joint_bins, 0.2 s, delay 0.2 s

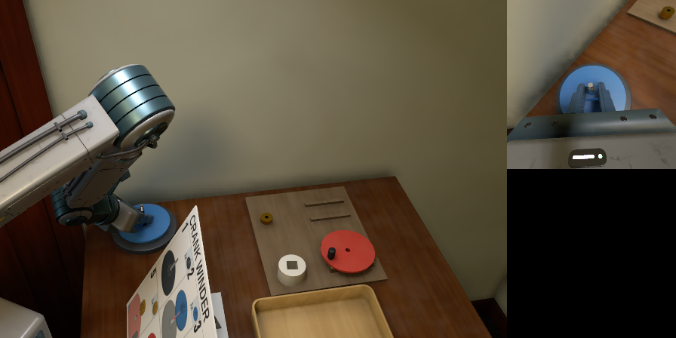R joints 38 67 36 130 -158 63 -38, 545 -58 48, 68 -21 -71, -29 -96 1, 21. Torso joints 608. Base. Camera -155 -577 924, 71 26 -65, 37 -93 3

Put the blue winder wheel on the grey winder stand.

129 128 128 128 127 128 128 1 128 128 128 128
